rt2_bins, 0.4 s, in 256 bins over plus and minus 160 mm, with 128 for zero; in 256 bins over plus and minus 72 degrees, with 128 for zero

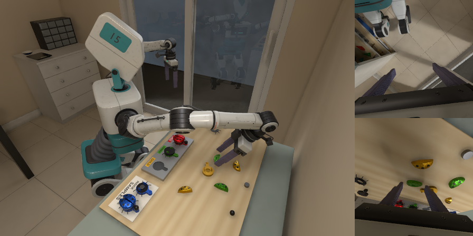R 364 -495 43, -42 36 -83, -65 -76 0, 75. L 440 201 89, 0 0 -100, 0 100 0, 128. Base. Camera -49 -956 672, 34 74 -58, 91 -42 -1

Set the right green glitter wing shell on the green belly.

0 129 128 119 129 130 128 107 128 128 128 128 128 128 0 128 128 128
